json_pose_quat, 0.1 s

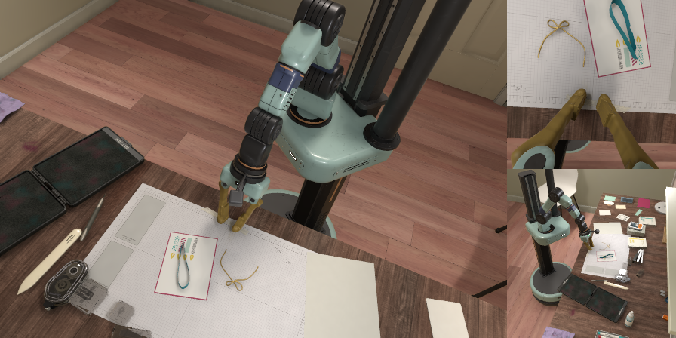R 355 177 22, 29 18 -94, 52 -85 0, 19. Camera 589 541 700, -38 -52 -76, -88 46 12
{"arm": {"position": [0.355, 0.177, 0.022], "rotation": [0.047, -0.949, -0.265, -0.165], "gripper": 0.019}}

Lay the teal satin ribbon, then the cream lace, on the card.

{"arm": {"position": [0.354, 0.177, 0.015], "rotation": [0.046, -0.950, -0.265, -0.160]}}
